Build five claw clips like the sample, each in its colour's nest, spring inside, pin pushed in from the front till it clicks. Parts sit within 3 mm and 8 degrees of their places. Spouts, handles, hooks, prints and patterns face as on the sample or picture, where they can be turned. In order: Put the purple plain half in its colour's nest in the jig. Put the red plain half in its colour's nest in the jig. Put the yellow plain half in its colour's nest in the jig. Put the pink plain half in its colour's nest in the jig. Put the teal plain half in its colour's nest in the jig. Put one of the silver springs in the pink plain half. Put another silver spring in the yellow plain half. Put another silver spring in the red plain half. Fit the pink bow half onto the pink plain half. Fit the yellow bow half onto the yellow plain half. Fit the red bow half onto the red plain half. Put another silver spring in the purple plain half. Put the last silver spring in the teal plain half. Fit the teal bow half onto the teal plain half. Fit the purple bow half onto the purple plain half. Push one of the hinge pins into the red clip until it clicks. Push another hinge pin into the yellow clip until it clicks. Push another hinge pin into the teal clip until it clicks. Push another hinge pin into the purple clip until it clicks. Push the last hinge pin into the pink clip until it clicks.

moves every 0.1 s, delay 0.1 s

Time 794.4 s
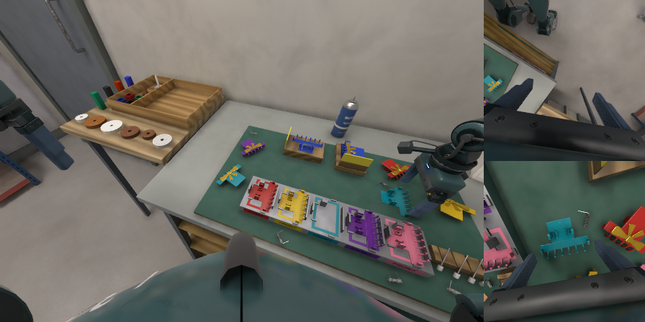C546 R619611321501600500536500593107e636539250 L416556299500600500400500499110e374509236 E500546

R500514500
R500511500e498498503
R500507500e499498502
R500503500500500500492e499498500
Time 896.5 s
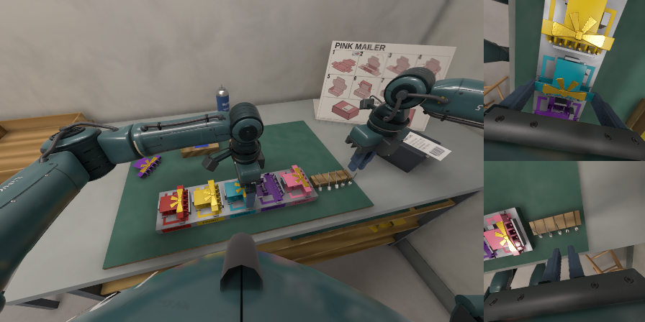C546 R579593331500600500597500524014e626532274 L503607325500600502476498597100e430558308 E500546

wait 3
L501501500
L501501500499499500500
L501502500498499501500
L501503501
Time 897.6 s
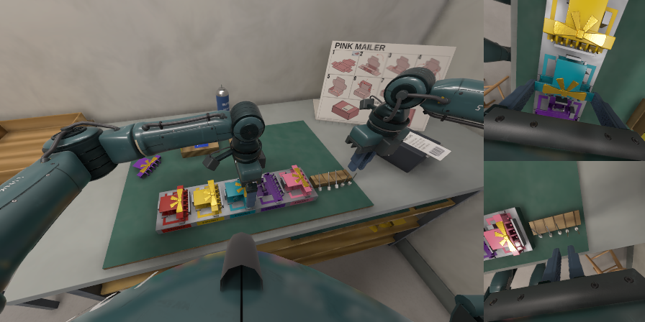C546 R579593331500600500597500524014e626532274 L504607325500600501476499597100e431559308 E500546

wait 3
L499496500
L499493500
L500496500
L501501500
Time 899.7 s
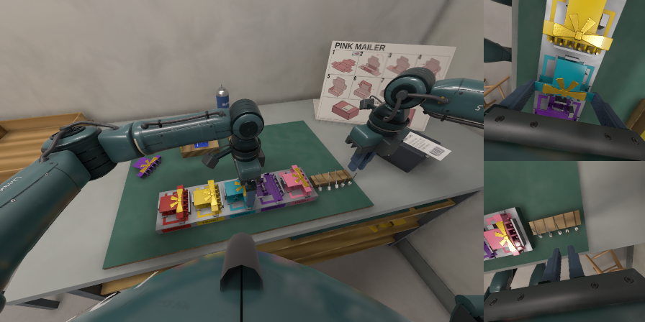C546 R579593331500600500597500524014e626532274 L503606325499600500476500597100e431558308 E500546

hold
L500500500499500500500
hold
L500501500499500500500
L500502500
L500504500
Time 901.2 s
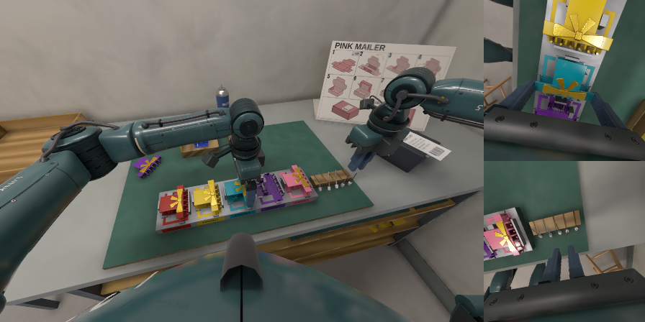C546 R579593331500600500597500524014e626532274 L503606325499600499476501597100e431558308 E500546

L500498500
hold
L500501500
L500502500
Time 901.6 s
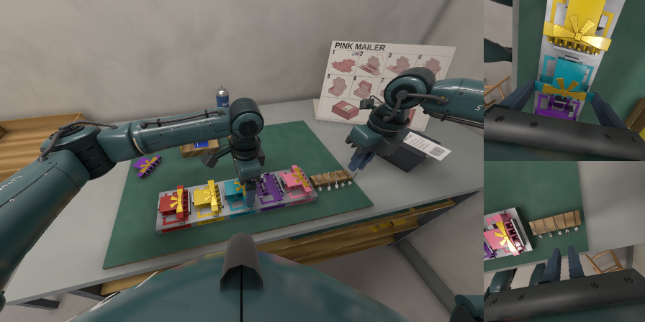C546 R579593331500600500597500524014e626532274 L503605325499600500476500597100e430558308 E500546

hold
hold
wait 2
L501500499501500500500
hold
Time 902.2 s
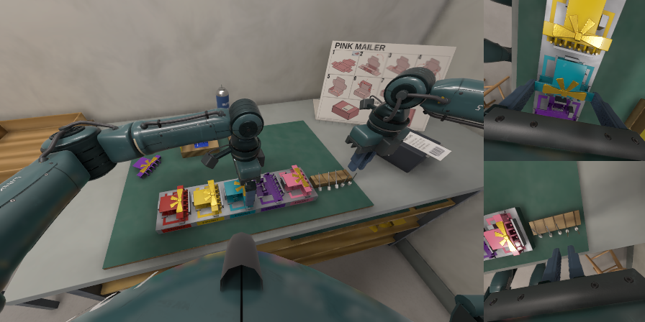C546 R579593331500600500597500524014e626532274 L503606325499600501476499597100e431558308 E500546

hold
hold
L500501500
L500502500
L500503500
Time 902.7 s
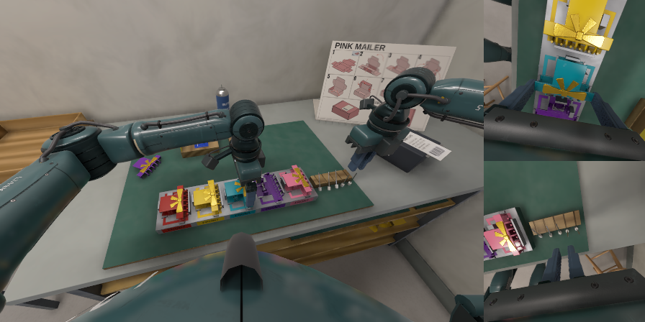C546 R579593331500600500597500524014e626532274 L503606325499600501476499597100e431558308 E500546

L500503500
L500503500
L500503500
L500504500
L500500500
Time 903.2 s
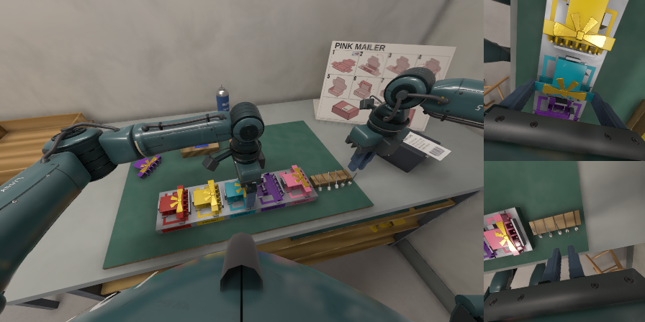C546 R579593332500600500597500524014e626532274 L503607325499600501476499597100e431559308 E500546

hold
hold
hold
hold
hold
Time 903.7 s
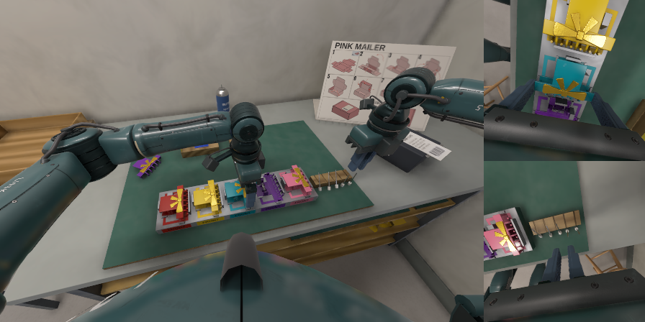C546 R579593331500600500597500524014e626532274 L503607324499600501476499597100e431559308 E500546

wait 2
L500499501499500500500
hold
L500500501
L500501500
L500502500
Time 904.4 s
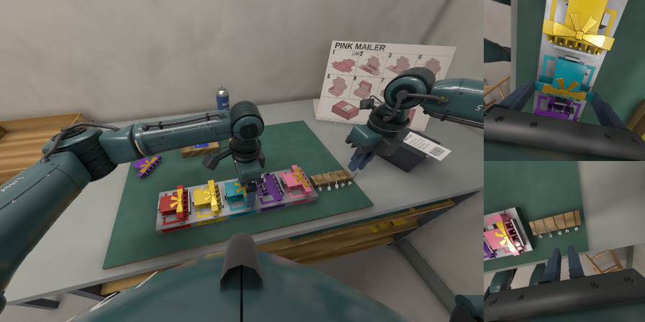C546 R579593331500600500597500524014e626532274 L503607325499600500476500597100e431559308 E500546

L500503500
L500503500
L500503500
L500504500
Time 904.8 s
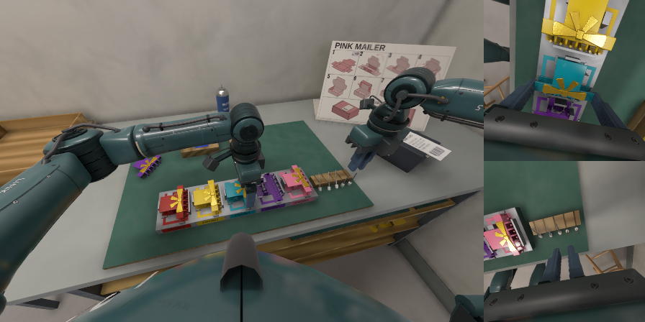C546 R579593331500600500597500524014e626532274 L503608325499600500476500597100e431560308 E500546

hold
L500501500
hold
hold
L500500500500500500510
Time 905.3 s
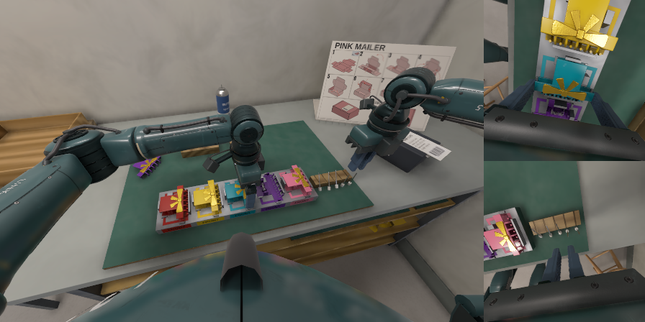C546 R579593331500600500597500524014e626532274 L503609325499600500476500597100e431560307 E500546

L500500500500500500507
hold
hold
L500498500
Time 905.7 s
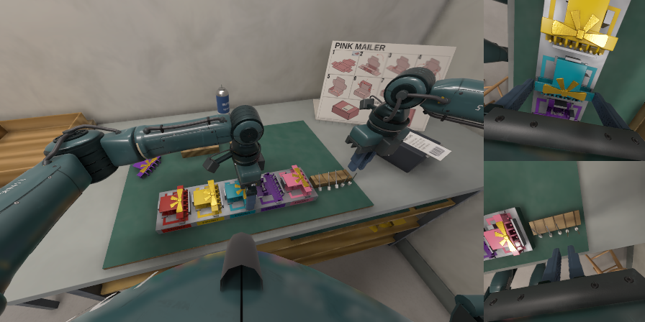C546 R579593331500600500597500524014e626532274 L503609325499600500476500597107e431560307 E500546

L500491500
L499484500
L495482502500501500500
L488484504500502500500
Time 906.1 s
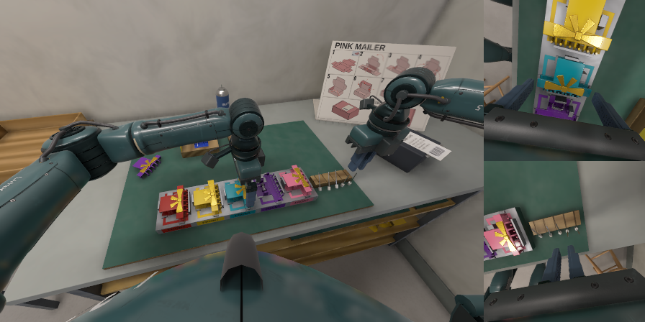C546 R579593332500600500597500524014e626532274 L503605325499600500476499597107e431558308 E500546

L477491508500505500500
L466497512500507500500
L456500516500509500500
L450501518500511500500
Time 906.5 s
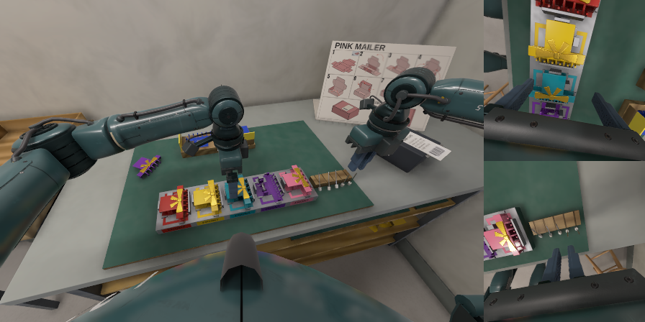C546 R579593331500600500597500524014e626532274 L491601329500600500484500599107e422556306 E500546

L447501519500511500500
L446500519500511500500
L446500520500511500500e467492482
L447500520500511500500e472491483
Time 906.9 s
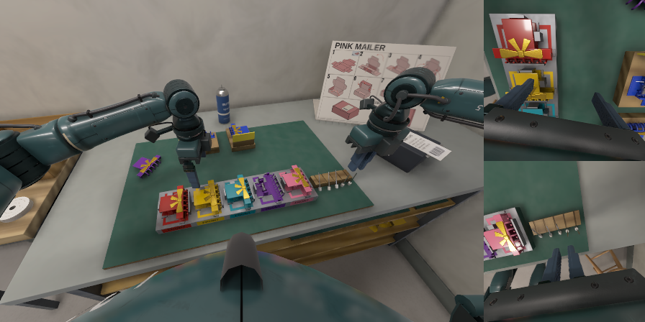C546 R579593331500600500597500524014e626532274 L468601337500600500501500600107e406555299 E500546

L447500519500511500500
L447501519500511500500
L447502520500512500500
L449505519501511500500
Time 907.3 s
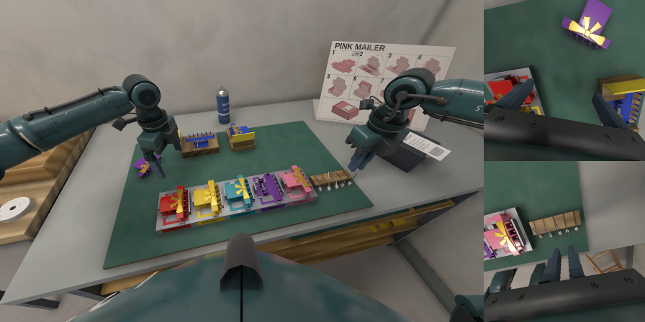C546 R579593332500600500597500524014e626532274 L444602345500600500517500598107e394552291 E500546

L454514517501510500500
L462522514500508501500
L474521509500506501500
L485514505
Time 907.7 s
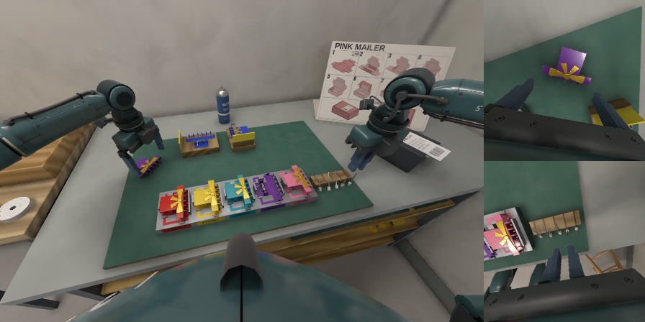C546 R579593331500600500597500524014e626532274 L425609352500600499531501595107e389553286 E500546

L493507503501501500500
hold
hold
hold
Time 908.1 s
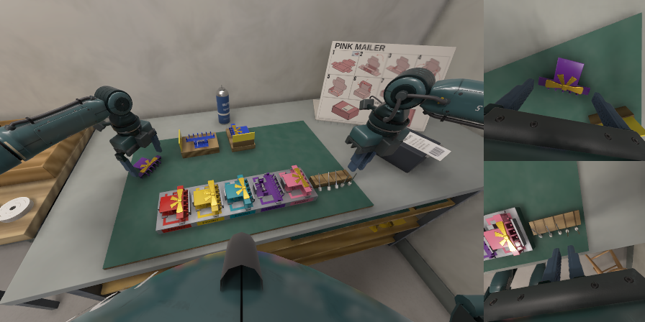C546 R579593331500600500597500524014e626532274 L423611353500600500533500595107e389554285 E500546

hold
L500506500
L500511500500501500500
L500513500
L500510500
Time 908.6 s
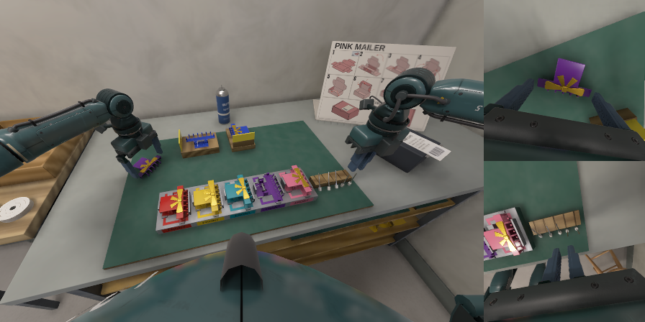C546 R579593331500600500597500524014e626532274 L423614353500600500533500594107e389556285 E500546

L501507499
L501504500500500500492e500498501
L500502500
hold
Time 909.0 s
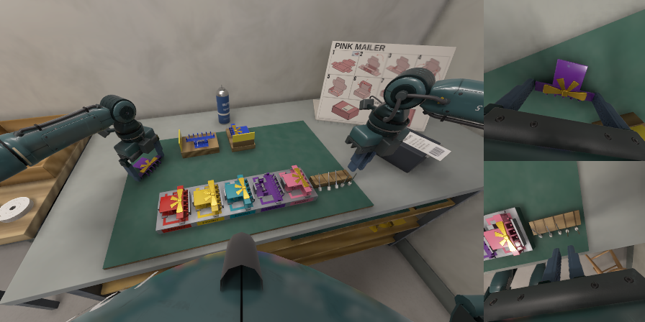C546 R579593331500600500597500524014e626532274 L423617353500600500534500594101e389555286 E500546

L500501500500500500492
hold
L500501500500500500492
hold
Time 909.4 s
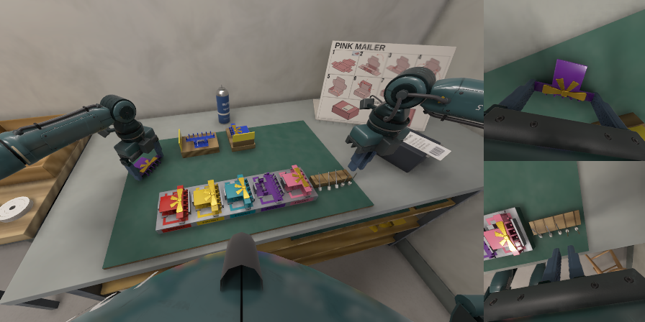C546 R579593332500600500597500524014e626532274 L423617353500600500533500594100e389555286 E500546

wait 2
L501491500
L504480499500499500500
L514468497500497500500
L526464494499496500500
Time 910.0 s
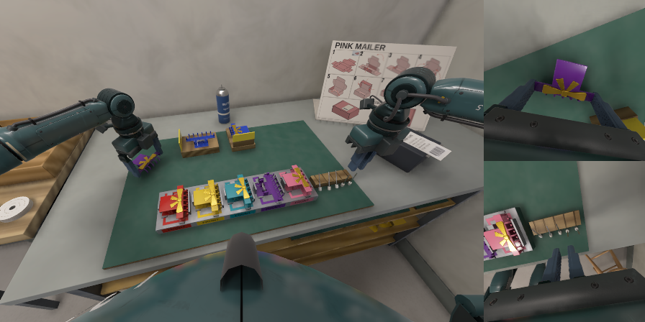C546 R579593331500600500597500524014e626532274 L424611352500600500532500595100e389554286 E500546

L539472491499494500500
L550485488500492500500
L555494487500491500500e519500517
L557498486500491500500e523500519
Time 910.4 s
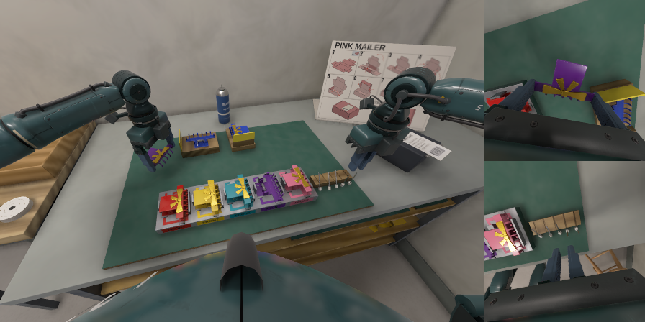C546 R579593332500600500597500524014e626532274 L446601348500600500521500598100e395552292 E500546

L558500486499490500500
L558500486499490500500
L558500487500490500500
L558500486500491500500
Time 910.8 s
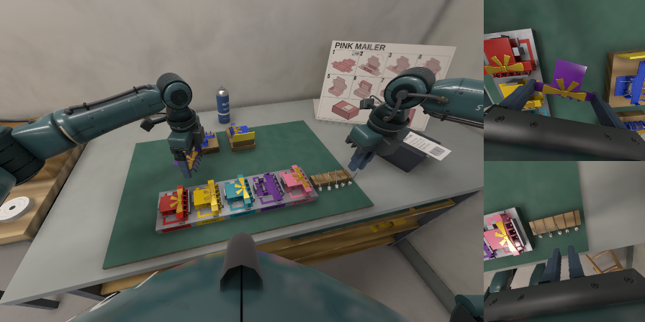C546 R579593331500600500597500524014e626532274 L468601343499600500508500600100e405553299 E500546

L558500486500491500500
L558500487500490499500
L557500487500490499500e545500513
L557500486500490500500
